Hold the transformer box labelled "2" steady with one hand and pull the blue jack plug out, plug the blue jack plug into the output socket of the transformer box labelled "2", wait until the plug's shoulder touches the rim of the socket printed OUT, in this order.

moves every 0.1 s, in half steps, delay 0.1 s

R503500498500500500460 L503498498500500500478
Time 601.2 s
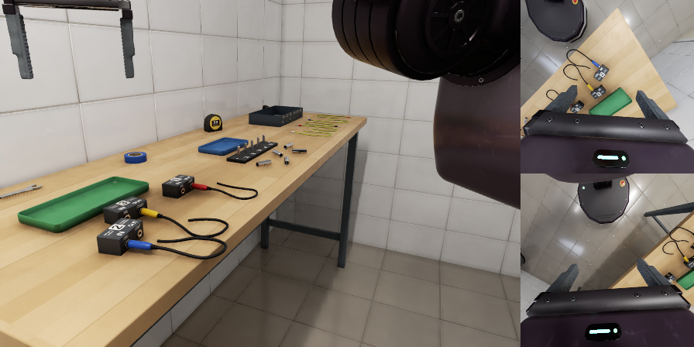C518 R563497412500600500406500466110e639429420 L443508378500600500406500466110e485437316

R495502496498506501460 L503504501502506499500e500496504
R481506495495514503460e490500499 L504512502502516499500e502498503
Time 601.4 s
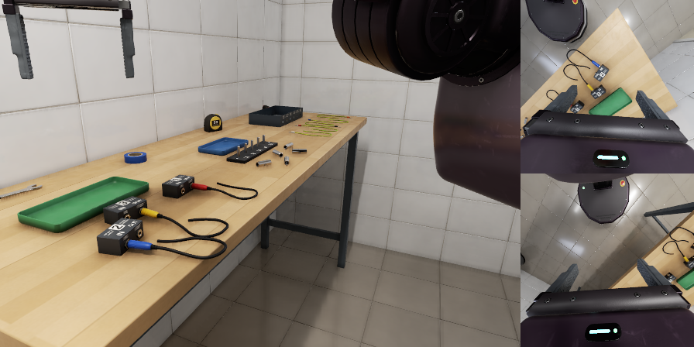C518 R563497412500600500406500466110e639429420 L443508378500600500406500466110e485437316

R464514494491524508500e488500500 L503524505503530498500e494506501
R447520490486534511500e482510513 L502536508507542496500e487512498
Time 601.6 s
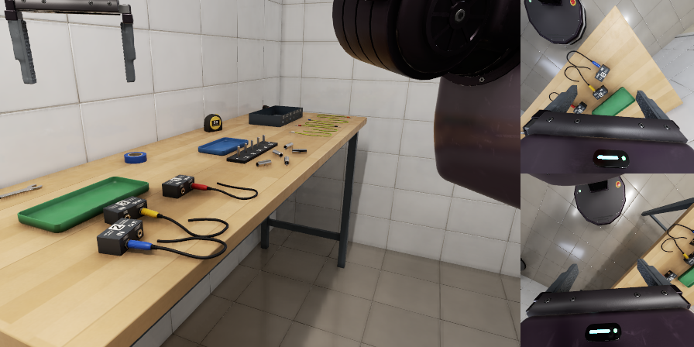C518 R559499412498600496403497476102e638429420 L443511379501600501403502478110e485437316

R437522489484542512460 L502542508506548494500e484516500
R433524489482544513460 L503546510506552494500e482516504
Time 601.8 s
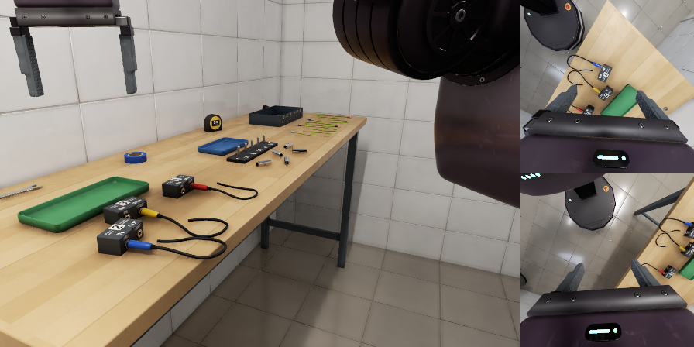C518 R554501411494600492401493487080e637429421 L443515380504600503400504491110e484438315

R431524491481546514463 L505546511509554495500
R432524488482546513500 L505544509509554495500
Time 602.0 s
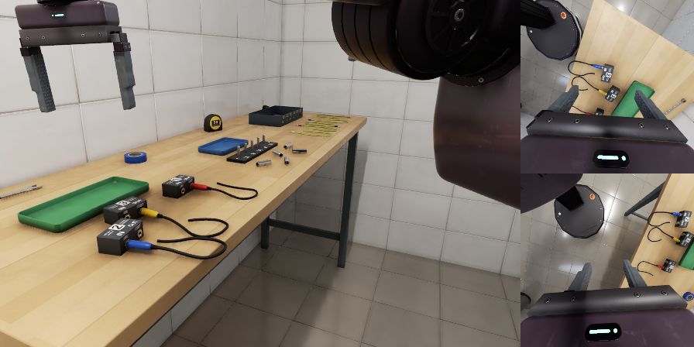C518 R546503410488598487401488505052e633433426 L443520381507600504401506512098e482440316

R432524488482546513500 L504544507507554496500
R432522488483546515500 L504544507506554494500
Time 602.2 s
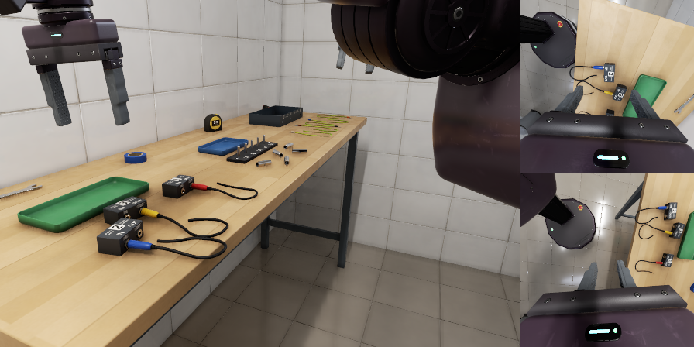C518 R538506409481597483404485523036e629438430 L443525382510599505406508532088e480441316

R431522491483546515500 L505544509507554493500
R429524492481546514500 L503546510509554495500
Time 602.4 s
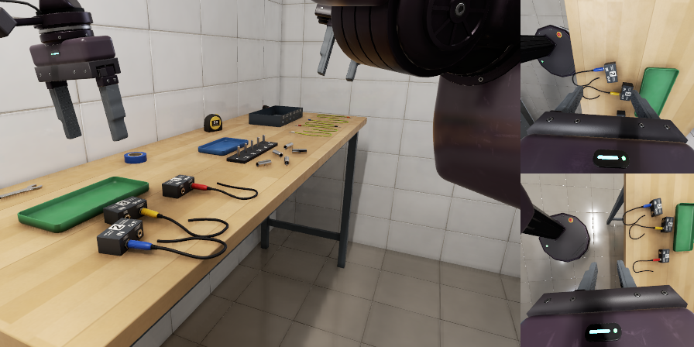C518 R530509408473594481410482540036e626443434 L444530383514599505415509551088e479442318

R430524493482546513500 L502546508509552495500
R430522493482546513500 L504544507506552494500
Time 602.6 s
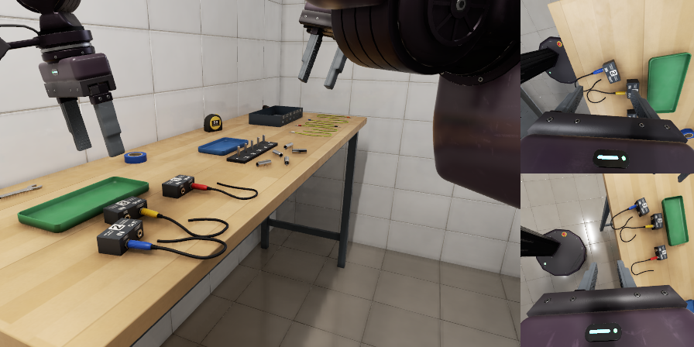C518 R522512407465592479420482557036e622448437 L444536384517598505427509568088e477444320

R429522492483546515500 L504544507506554494500
R430522493483544515500 L504544507509554495500
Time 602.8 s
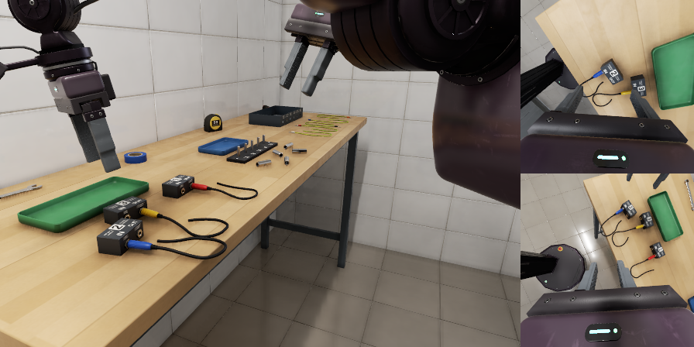C518 R514514406458588480432483571036e618452438 L444541385520598503443509582088e475444324

R431522495482546513500 L504544507509554495500
R433522494482546513500 L504544507509554495500
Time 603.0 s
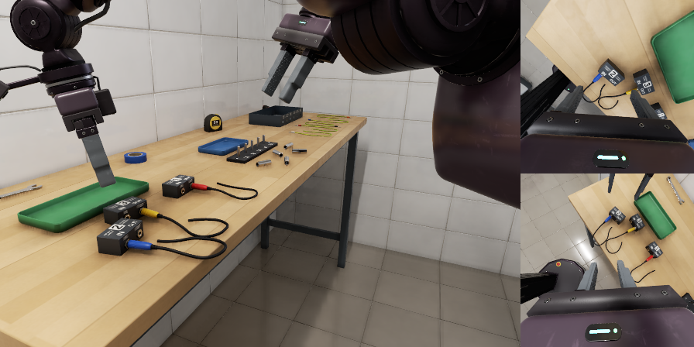C518 R506517406450585482445485583036e614456439 L444546386523597502461508592088e474445328

R431522495483546515500 L504544507509554495500e491508555
R431522495483546515500 L502544508507552496500
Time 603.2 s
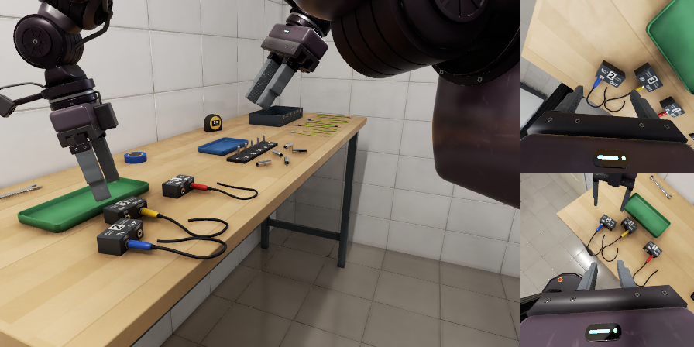C518 R498520405444581486461489592036e609461439 L444551387526597500481505598088e472446332

R439520495484542512500 L503540505507548496500
R451516497487534510500e458536488 L502532503507540496500
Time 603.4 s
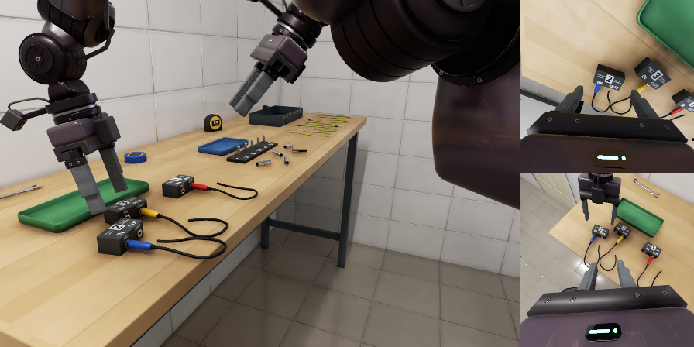C518 R490522405438578490478494597036e605465439 L444557388527596496501503600088e472447338

R466510497493524507500 L502522503505528497500
R480506498494516506500 L504514502502518499500
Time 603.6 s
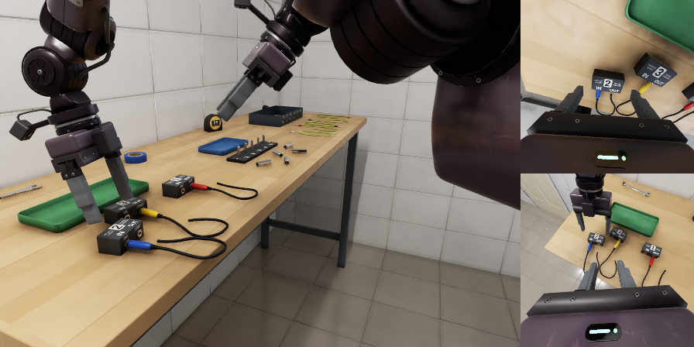C518 R485524404435576494490498599036e600468437 L444560389528596495515501599088e471448342

R492502498498510504500 L504506500502510499500
hold
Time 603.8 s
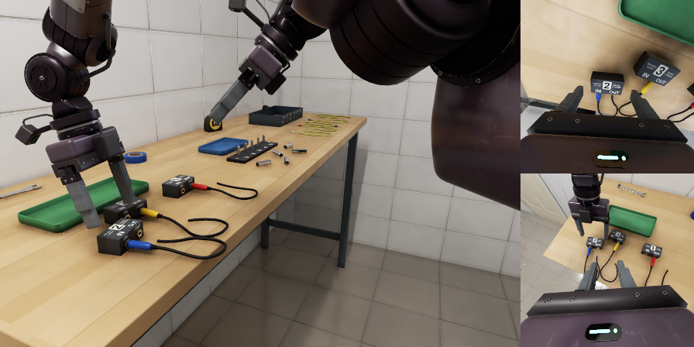C518 R483525404433575496495500600036e598470437 L444562389529596493521500598088e471449345

R502498499
hold
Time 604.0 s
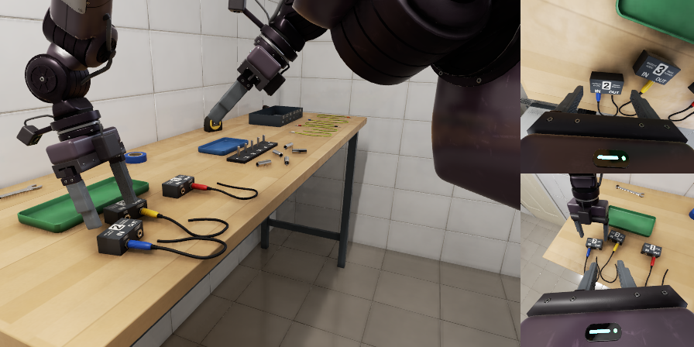C518 R483525404433574497496500600036e598470436 L444562389529596494522500598088e471449345

hold
hold
hold
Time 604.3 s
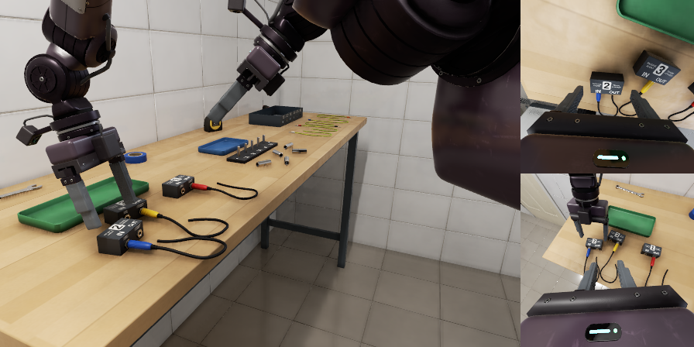C518 R483525404433574497496500600036e598470436 L444562389529596494522500598088e471449345

R506496499 L505496497
hold
hold
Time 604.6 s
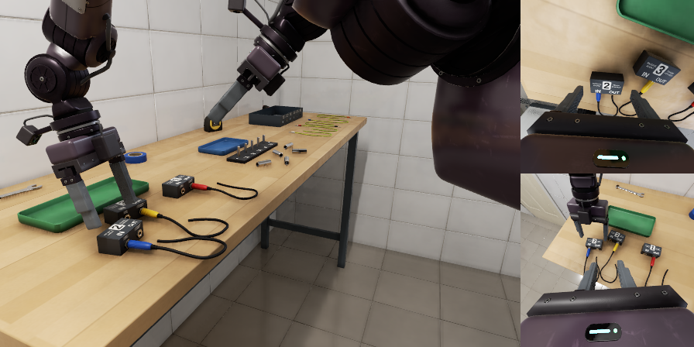C518 R483525404433574497496500600036e598470436 L444562389529596494522500598088e471449345

hold
L503498498
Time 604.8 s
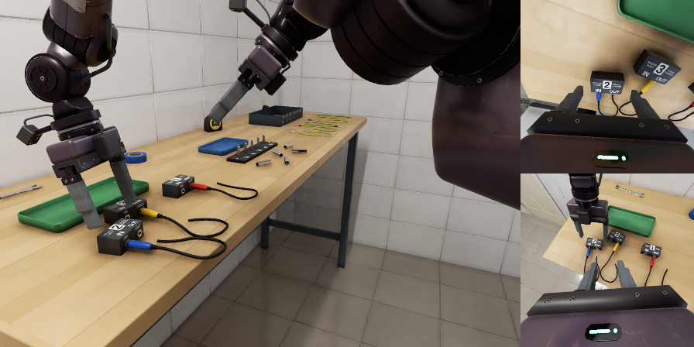C518 R483525404433574497496500600036e598470437 L444561389529596494521500598088e471449344

L505504497
L510514497
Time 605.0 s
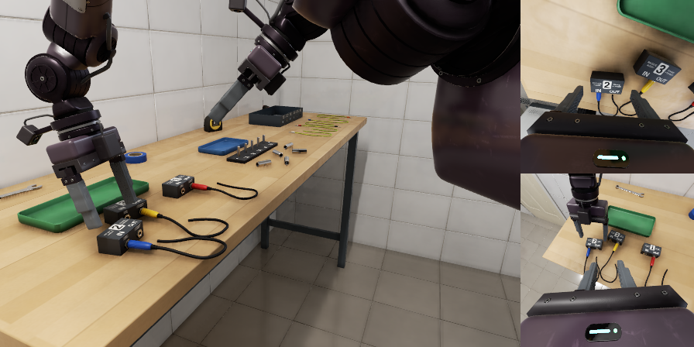C518 R483525404433574497496500600036e598470437 L445562389529596494521500598088e471449344

L513526494
L511534495
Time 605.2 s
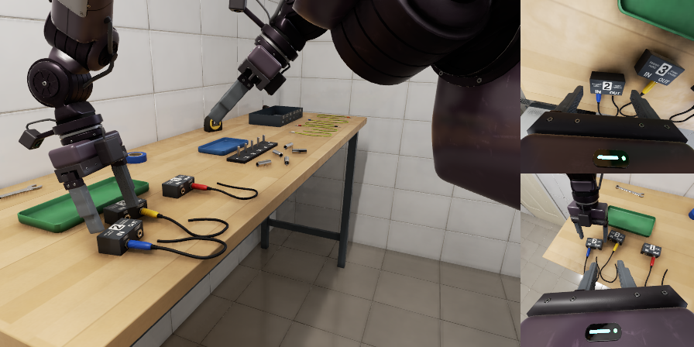C518 R483525404433574497496500600036e598470437 L445564389529596494522500598088e471449344

L510534497
L506528499
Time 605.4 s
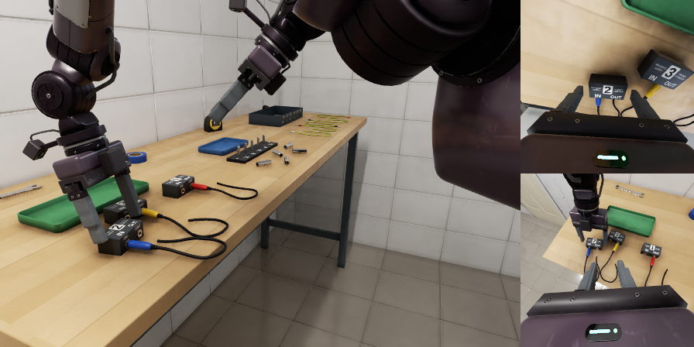C518 R483525404433574497496500600036e598470437 L446568388529595494522500598088e469451345

L504518500
L503510498
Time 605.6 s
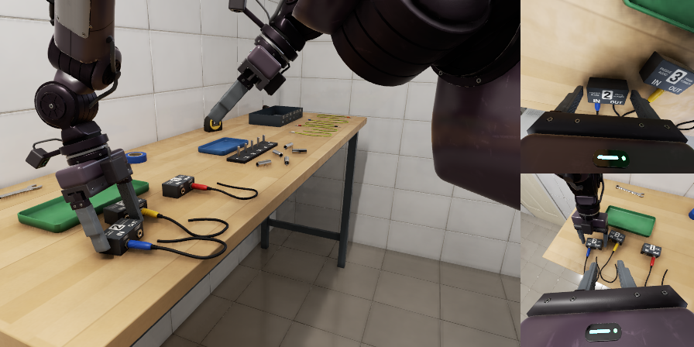C518 R483525404433574497496500600036e598470437 L447571388529595494522500598088e468453345

hold
hold
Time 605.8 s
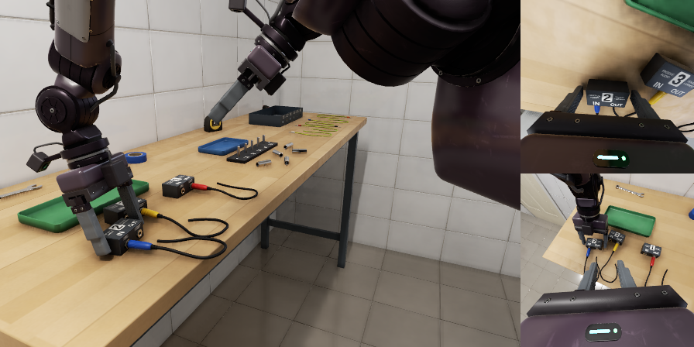C518 R483525404433574497496500600036e598470437 L447572388529596494521500598088e468454345

hold
L502498499500500500462
hold
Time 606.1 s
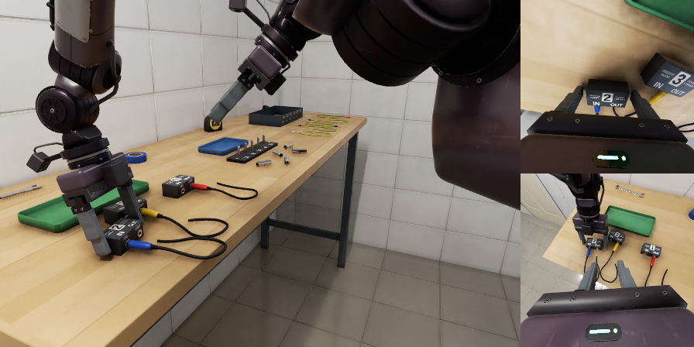C518 R483525404433574497496500600036e598470437 L447572388529596494521500598088e468454345

hold
hold
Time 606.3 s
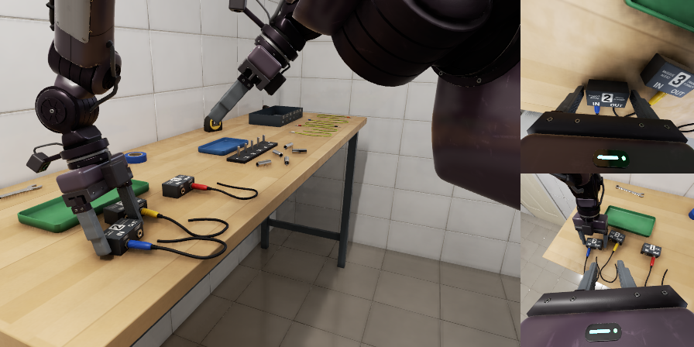C518 R483525404433574497496500600036e598470437 L447572388529595494521500598072e468454346

hold
hold
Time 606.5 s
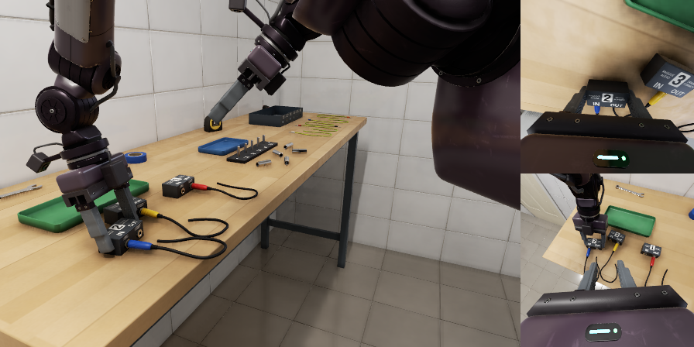C518 R483525404433574497496500600036e598470437 L447572388529595494521500598070e468454346

L503488498
L503470498
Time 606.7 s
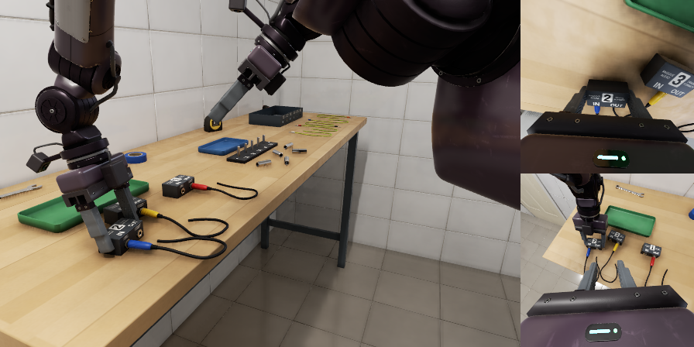C518 R483525404433574497496500600036e598470437 L447572388529595494521500598070e468454345

L503446498
L503426498
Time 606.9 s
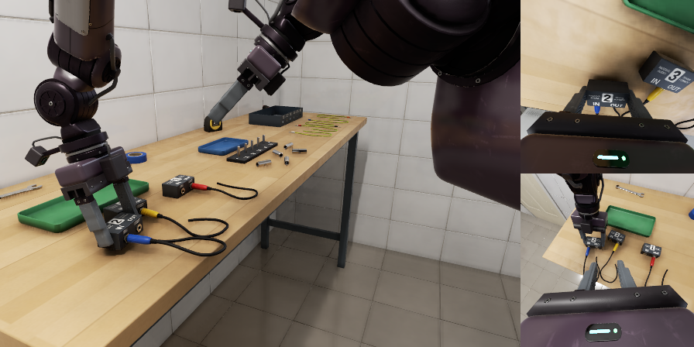C518 R483525404433574497496500600036e598470437 L446568388529596494521500598070e469453345

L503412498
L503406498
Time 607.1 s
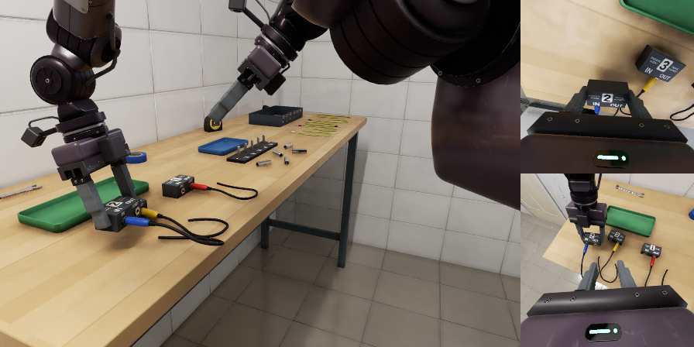C518 R483525404433574497496500600036e598470437 L447560388529596494521500598070e471448343

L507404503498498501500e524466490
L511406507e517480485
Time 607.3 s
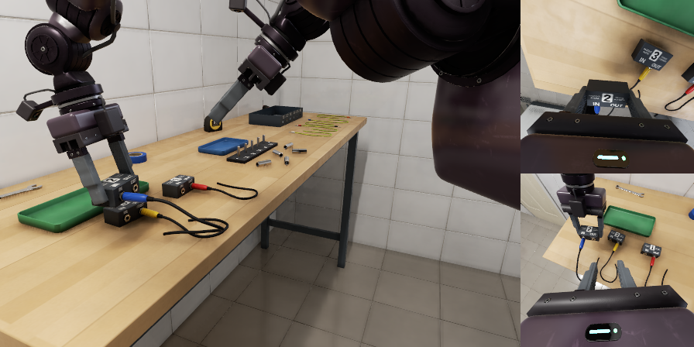C518 R483525404433574497496500600036e598470437 L447549388528596494521500598070e475443341

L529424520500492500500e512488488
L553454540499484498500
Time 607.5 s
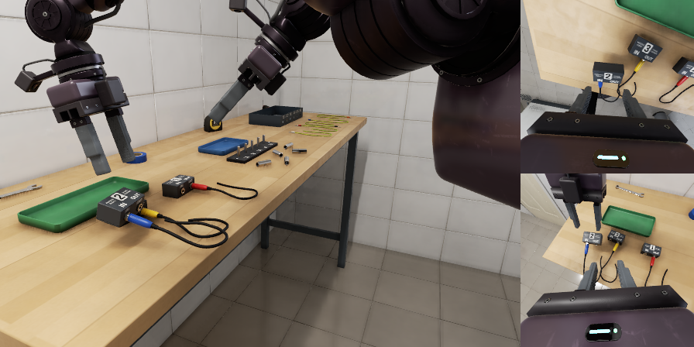C518 R483525404433574497496500600036e598470437 L449538391528596495518500598050e478440337

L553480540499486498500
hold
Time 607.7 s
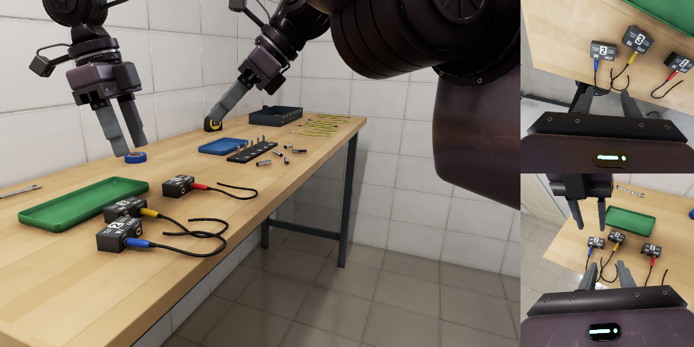C518 R483525404433574497496500600036e598470437 L454536395529596496513500599050e478439336

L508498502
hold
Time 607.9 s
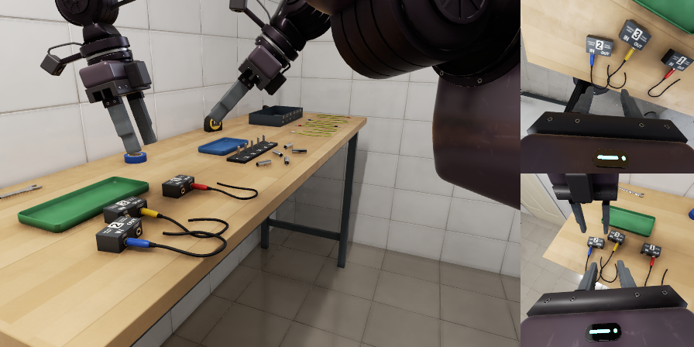C518 R483525405433574497496500600036e598470436 L456536396529596496512500599050e478440336

L502498496500500500536
L497506495
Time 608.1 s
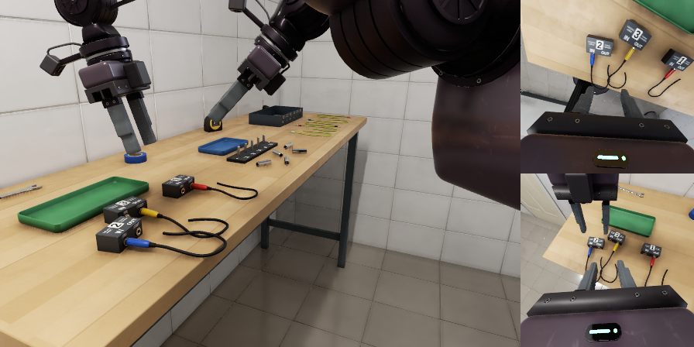C518 R483525404433574497496500600036e598470436 L456536396529596496512500599050e478440336

L489518493500502500500
L481534488500504500500
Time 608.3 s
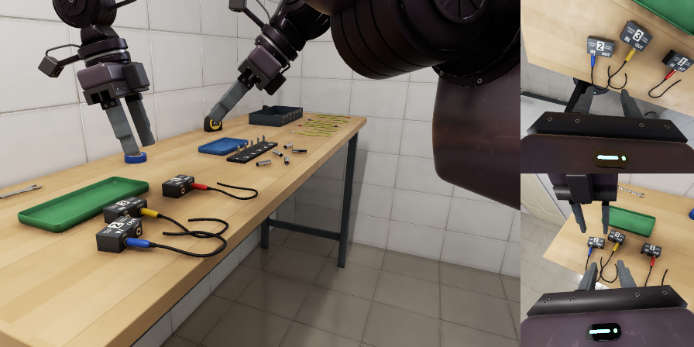C518 R483524404433574497496500600036e598470436 L455537395529596496512500599050e477440336

L475546485501504502500
L473556483501504502500
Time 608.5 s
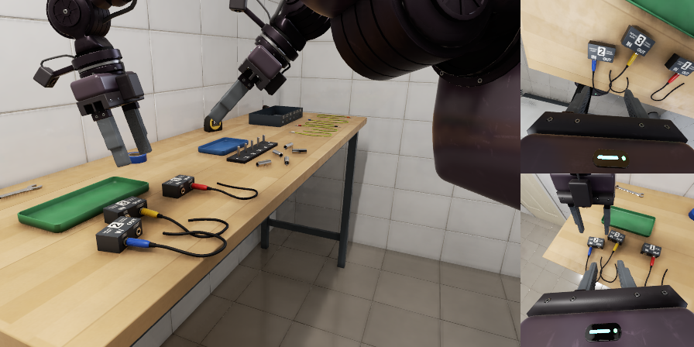C518 R483525404433574497496500600036e598470436 L452541394529596495514500599071e476441337

L476560484500506500500
L481562488500506500500
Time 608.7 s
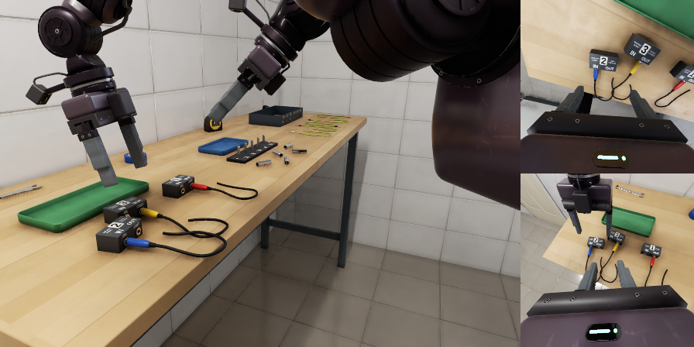C518 R483525404433574497496500600036e598470436 L449548392529596495516500599086e474444338

L487564489501506502500
L490566492501504502500
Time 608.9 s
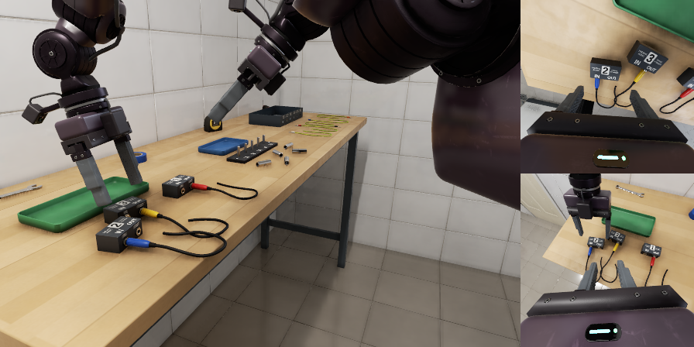C518 R483525404433574497496500600036e598470436 L447555391529596494518500598086e471448341

L493566493501504502500
L497558495500504500500
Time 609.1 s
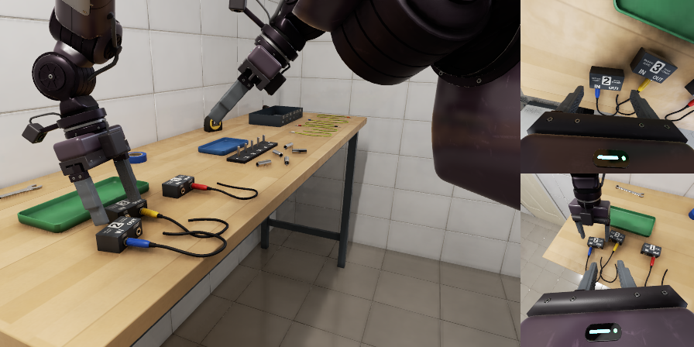C518 R483525404433574497496500600036e598470437 L446563391529596494520500598086e469451342

L500546496500504500500
L501530497
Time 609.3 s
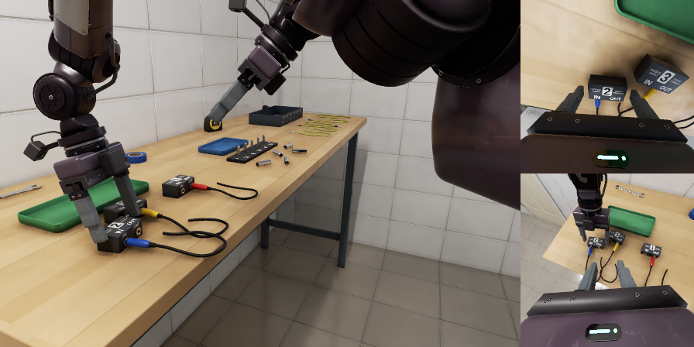C518 R483525404433574497496500600036e598470437 L445569390529595493521501598086e467455344

L502516499
L502506499
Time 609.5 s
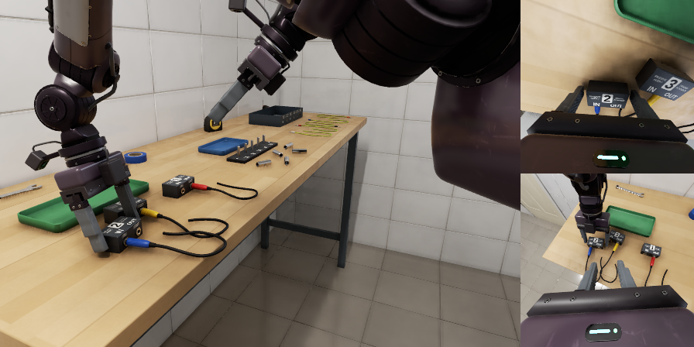C518 R483525404433574497496500600036e598470437 L445573390529596493522500598086e466457346

L503502498
hold
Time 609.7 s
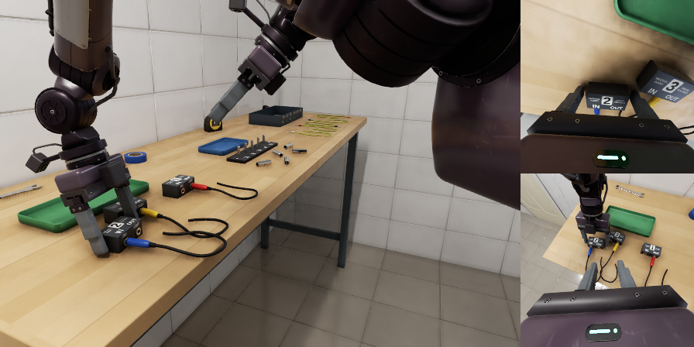C518 R483525404433574497496500600036e598470437 L445573390529596493522500598086e466458346

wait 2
L502498499500500500464
hold
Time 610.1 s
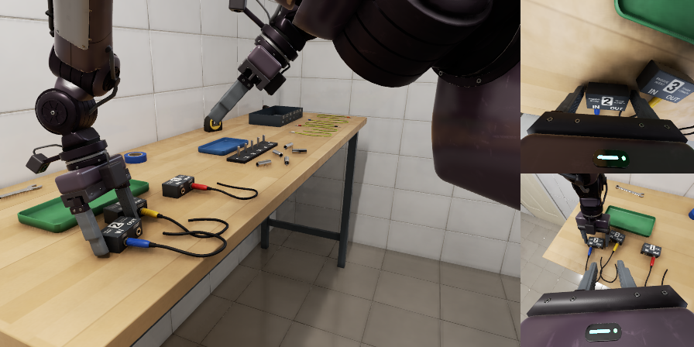C518 R483525404433574497496500600036e598470437 L445573390529596493522500598086e466458346

hold
hold
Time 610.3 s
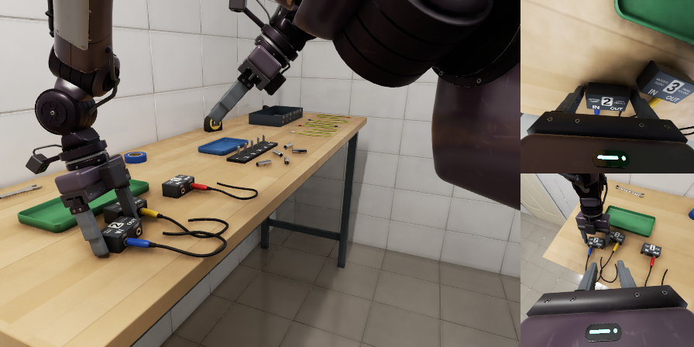C518 R483525404433574497496500600036e598470437 L445574390529596493522500598086e466458346

hold
hold
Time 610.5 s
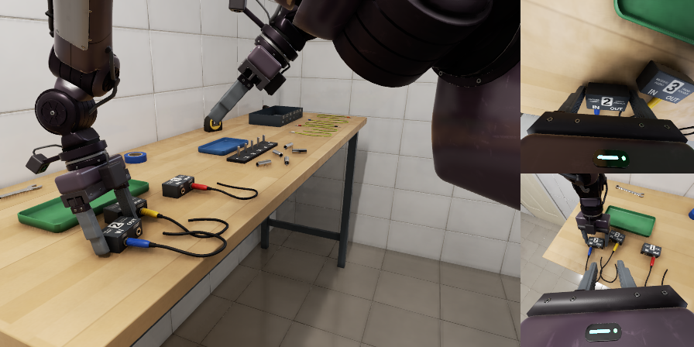C518 R483525404433574497496500600036e598470437 L445574390529596493522500598074e466458346

hold
hold
L503490498
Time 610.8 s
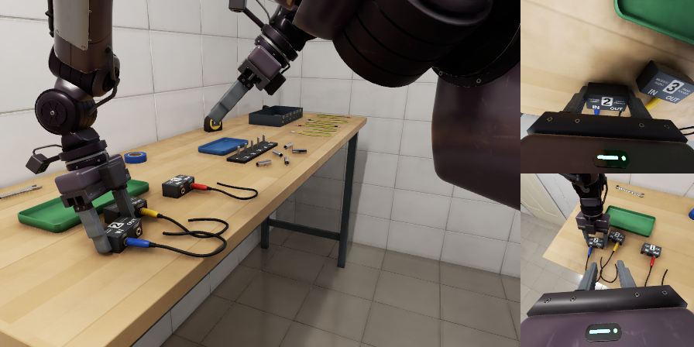C518 R483525404433574497496500600036e598470437 L445574390529596493522500598070e466458346

L503474498
L503452498
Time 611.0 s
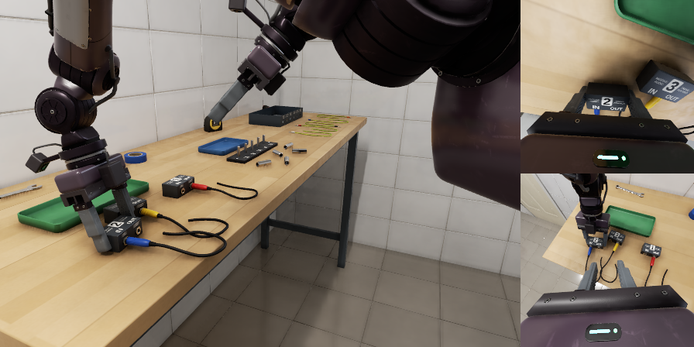C518 R483525404433574497496500600036e598470437 L445572390529596493522500598070e466458346

L503430498
L504414500
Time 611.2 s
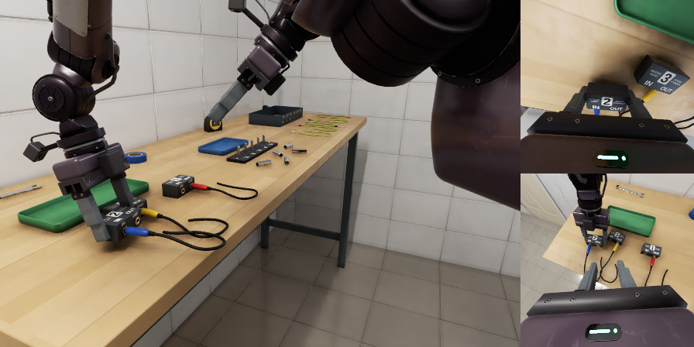C518 R483525404433574497496500600036e598470437 L445567390529596493522500598070e467455344

L504408500
L505406501
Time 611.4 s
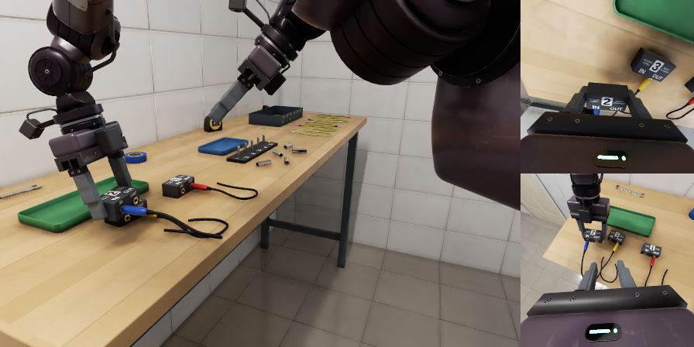C518 R483525404433574497496500600036e598470437 L445557390528596494522500598070e470450342

L510408505500498500500
L525420515500494500500
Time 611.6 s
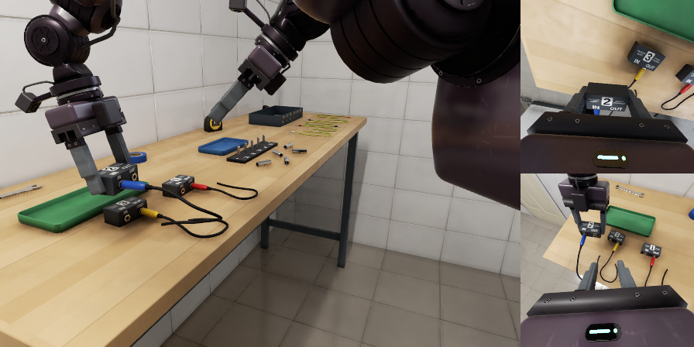C518 R483525404433574497496500600036e598470437 L445547391528596494521500598070e473445341

L549448531500486500500
L570474546500480500500
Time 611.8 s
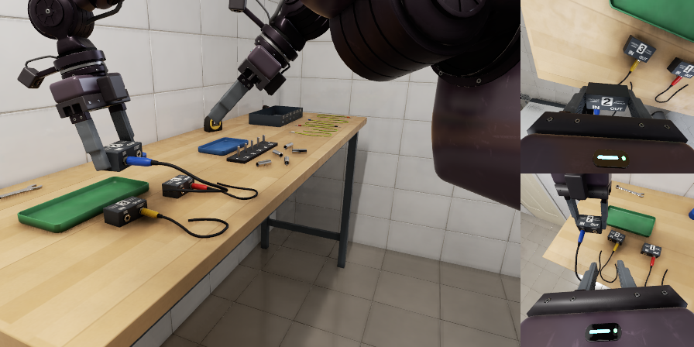C518 R483525404433574497496500600036e598470437 L449539393528596495518500598070e476441339

L577490554499478498500
L572496550499478498500
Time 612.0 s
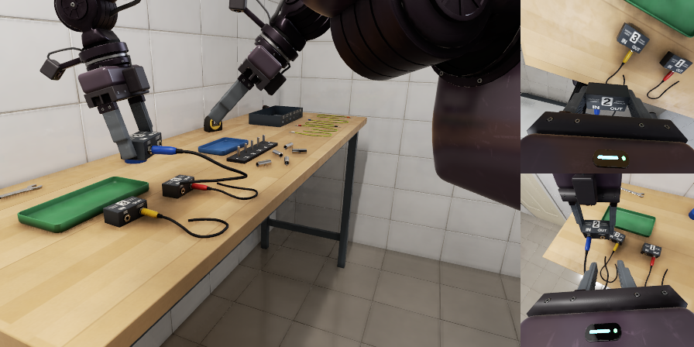C518 R483525404433574497496500600036e598470437 L457537399528596497510500599070e477441337

L563498541502482499500
L549498531502486499500
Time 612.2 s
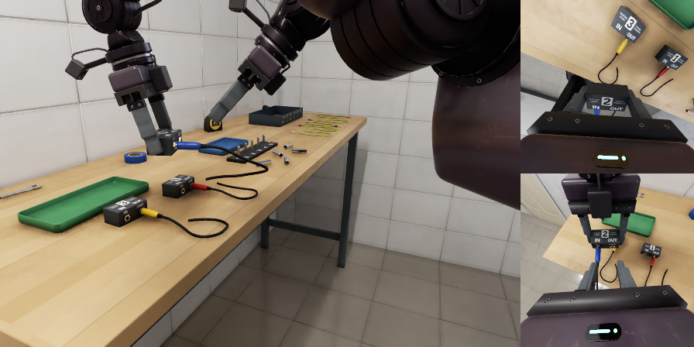C518 R483525405433574497496500600036e598470436 L464537404529596499502501600070e475442337

L533496520502490499500
L521498511
